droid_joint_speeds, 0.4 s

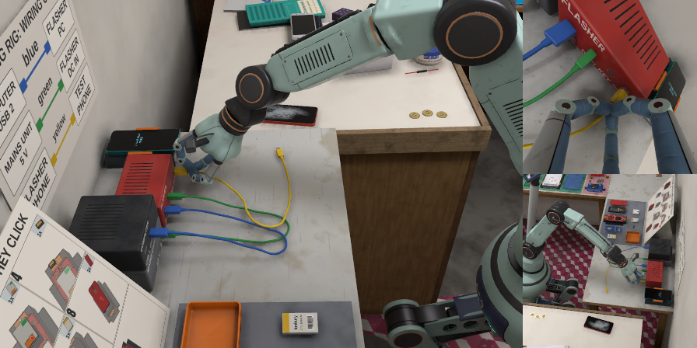R joints 21 14 97 33 22 29, 620 -186 830, 61 -8 -79, 18 -96 23, 0, tips 0 -6 133, 8 5 130, -6 7 134. Torso joints 35. Camera 497 613 1535, -1 -74 -67, -100 7 -5

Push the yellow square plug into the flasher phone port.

[-0.01, 0.05, -0.09, -0.07, 0.02, 0.08, 1.00, 0.000, 0.008, -0.008, -0.009, -0.006, -0.010, 0.010, -0.007, -0.013, 0.000]
